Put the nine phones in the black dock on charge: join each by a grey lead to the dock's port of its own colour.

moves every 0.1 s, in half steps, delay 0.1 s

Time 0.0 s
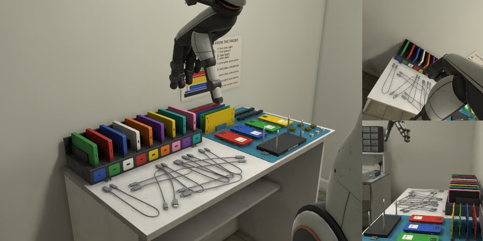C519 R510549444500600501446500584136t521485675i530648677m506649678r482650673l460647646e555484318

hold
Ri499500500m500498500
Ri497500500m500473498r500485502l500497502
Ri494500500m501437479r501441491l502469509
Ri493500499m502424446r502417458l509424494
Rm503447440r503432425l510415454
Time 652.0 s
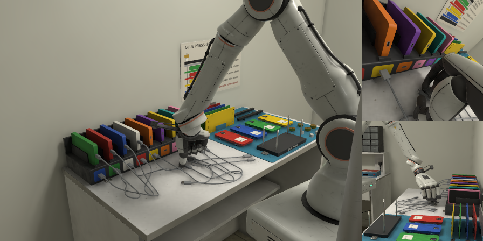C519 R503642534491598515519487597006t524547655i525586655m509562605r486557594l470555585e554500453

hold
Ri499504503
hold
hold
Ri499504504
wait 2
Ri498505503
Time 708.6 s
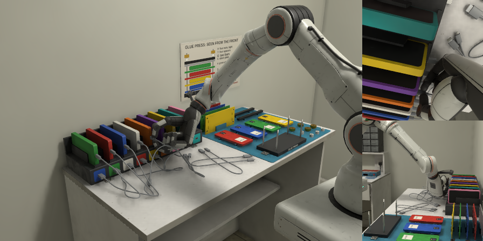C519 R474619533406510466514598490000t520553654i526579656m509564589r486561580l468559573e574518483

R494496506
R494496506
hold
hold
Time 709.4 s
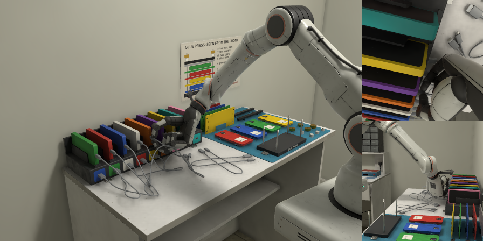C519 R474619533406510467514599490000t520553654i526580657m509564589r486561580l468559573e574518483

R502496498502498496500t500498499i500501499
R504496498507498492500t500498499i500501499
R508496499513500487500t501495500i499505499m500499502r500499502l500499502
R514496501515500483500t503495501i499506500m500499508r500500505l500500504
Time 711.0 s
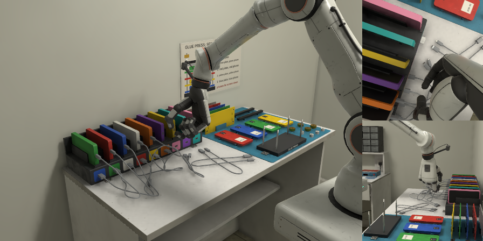C519 R493614535428563471555578531007t524546654i525588657m509562605r486557593l469556584e579501466

R530520496518490469500
R530524496520492470500
R526528498520492472500
R524530500520490472500
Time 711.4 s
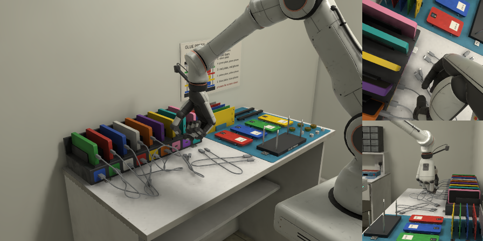C519 R501619535445580477567559545007t524546654i525588657m509562605r486557593l469556584e577500462

R522534500520490470500
R518534501522490470500
R512532503524490472500
R507530507524490476500
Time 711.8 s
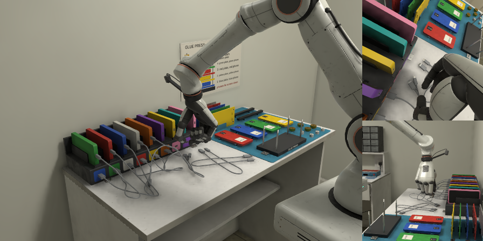C519 R506627536465593487573536558007t524546654i525588657m509562605r486557593l469556584e572502460

R502528506520492481500
R500528504515496485500
R500518502511498491500
hold
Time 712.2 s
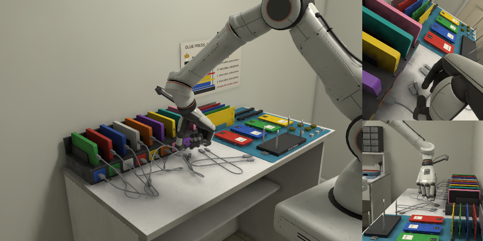C519 R507633538478597498574518565007t524546654i525588657m509562605r486557594l469556584e566505460

R502498498
hold
R502500500t501497500i500503500
R499508508
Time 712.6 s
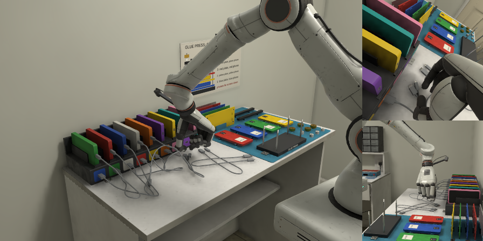C519 R506634538478598499573517566007t524546654i525588657m509562605r486557593l469556584e565506460

R495516516t500497500
R492518519
R495518518500502502500
R497516510
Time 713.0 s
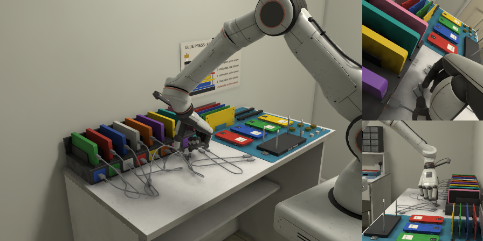C519 R505637542478598499574517565012t524543654i525590657m509562605r486557593l469556584e563509462

R500514502
R502506498500500500500
hold
R502498500
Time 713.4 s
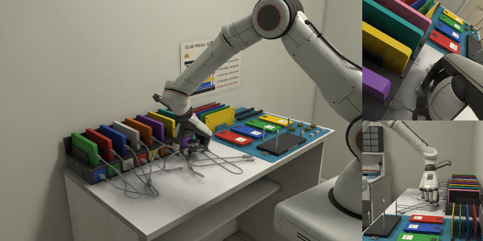C519 R504640543478597499574518565012t524543654i525590657m509562605r486557593l469556584e561511464

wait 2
R500502496
R500506494
R500506496500498500500
R502506496i499501501
R504504496
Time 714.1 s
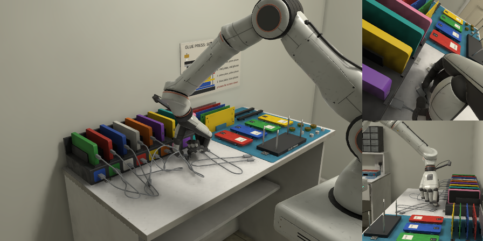C519 R504640542478597499574517565012t524543654i525590656m509562605r486557593l469556584e561511464

R506502496
R512502497
R518502495i499502502
R522500496
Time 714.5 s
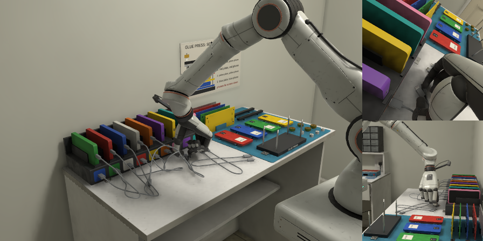C519 R505640542478597499573517566012t524542654i525589656m509562605r486557593l469556584e562511464

R524500496i499503502
R522502496
R522500496
R520500498
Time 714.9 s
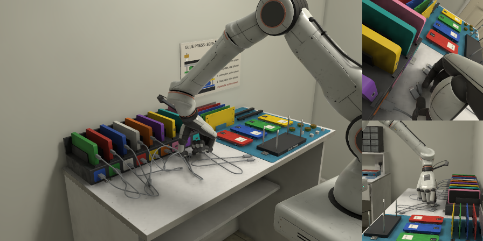C519 R509640541478597499573518566013t524542654i524591657m509562605r486557593l469556584e564509463

R518498497i500499499
R512498497
hold
R502498500
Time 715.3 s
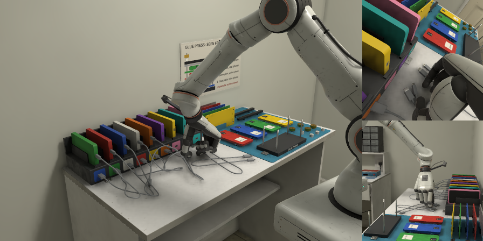C519 R512641541478597499573518566013t524542654i524591657m509562605r486557593l469556584e565507463

hold
hold
hold
hold
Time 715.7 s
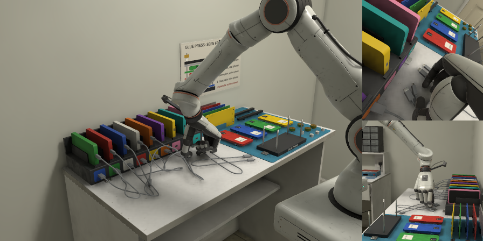C519 R512641541478597499573518566013t524542654i524591657m509562605r486557593l469556584e565507463

hold
R498490500
R490484499
R478486500
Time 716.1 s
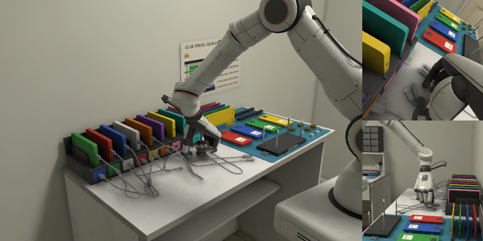C519 R512640541478597499573518565013t524542654i524591657m509562605r486557594l469556584e565507463

R472494502
R470500504
R476502502
R488506499
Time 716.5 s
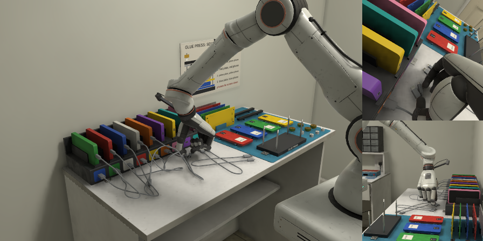C519 R506639541478598499574517565013t524542654i524591657m509562605r486557593l469556584e563509463

R496504500
hold
R502500500
R504500498
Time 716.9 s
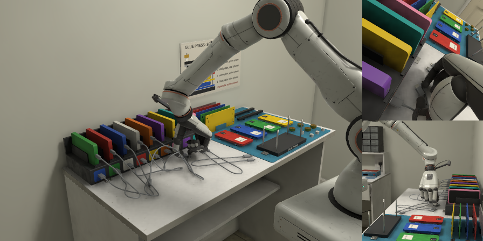C519 R504640541478598499573518566013t524542654i524591657m509562605r486557593l469556584e561511463

hold
hold
R502500500
R502502498
hold
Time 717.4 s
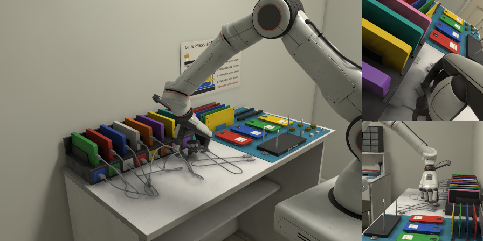C519 R504640541478597499573518566013t524542654i525590656m509562605r486557593l469556584e561511463

R502502498
hold
Ri500500501
hold
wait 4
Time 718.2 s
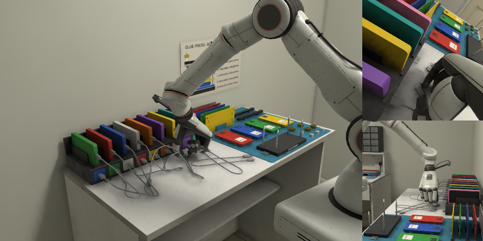C519 R504640541478598499574517566012t524543654i525590656m509562605r486557593l469556584e561511463

Ri499501501
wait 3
Ri499502501
hold
hold
R504496498t500498500i499504501
R504490498500502500500t499493500i498510501
R508478503502512496500t498488504i497517504
R512468505505524492500t497489506i497512506
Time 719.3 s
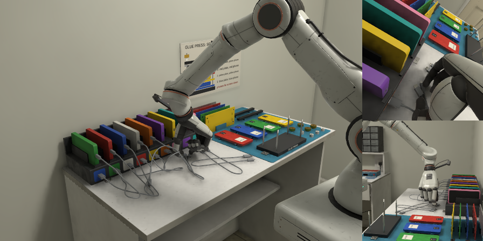C519 R505639541478598500575517564020t523538655i524598657m509562605r486557594l469556584e562510463

R515470507505530490500t498492506i498505505
R517480507503530488500i500499502
R517488507503530488500
R515490507505530488500t500500501i500499500
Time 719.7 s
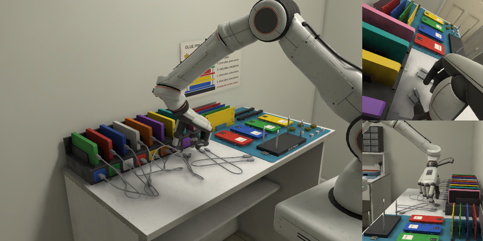C519 R508634543486599506588509547035t521528661i522606663m509562605r486557593l469556584e559512464

R515496507505530488500
R515502509505528488500
R515508509505528488500
R517510509505530488500
